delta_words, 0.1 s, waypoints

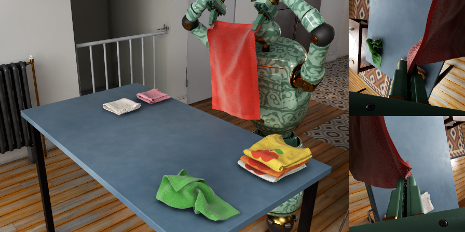R 179 315 1841, -25 76 -60, -61 -61 -51, 3. L 348 305 1648, -47 79 -40, 60 62 50, 3. Base. Camera 1553, 0 40 92, 100 0 0

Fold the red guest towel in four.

R right 1 down 39 away 1 tipaway 2 tipright 2 open 1 L down 39 away 1 tipaway 2 tipright 2 close 3 B500500500
